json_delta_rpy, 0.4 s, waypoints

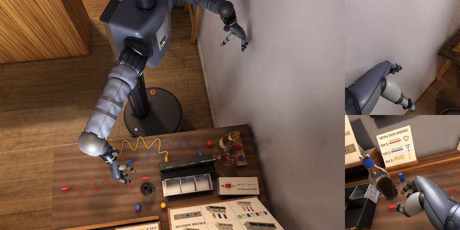R 164 -596 96, 74 16 -66, 14 -99 -8, 16, tips 15 26 124, 15 69 125, 6 43 74, -10 40 66, -21 39 60. L 440 216 298, -4 -20 -98, -98 -16 7, 96, tips 15 12 123, 21 -106 124, 4 -106 125, -13 -107 122, -28 -104 102. Base. Camera 386 -649 1350, -10 33 -94, 94 35 2

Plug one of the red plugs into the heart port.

{"right": {"position": {"x": 8.9, "y": -4.0, "z": -35.6}, "rotation": {"roll": -4.7, "pitch": 2.8, "yaw": 15.8}, "thumb": {"thumb_x": 0.2, "thumb_y": 0.5, "thumb_z": 0.1}, "index": {"index_x": -0.1, "index_y": -0.3, "index_z": 0.0}, "middle": {"middle_x": -0.1, "middle_y": -0.4, "middle_z": -0.3}, "ring": {"ring_x": -0.1, "ring_y": 0.4, "ring_z": -0.3}, "little": {"little_x": 0.3, "little_y": 0.1, "little_z": 0.1}}, "left": {"position": {"x": 0.2, "y": 0.2, "z": -0.1}}}
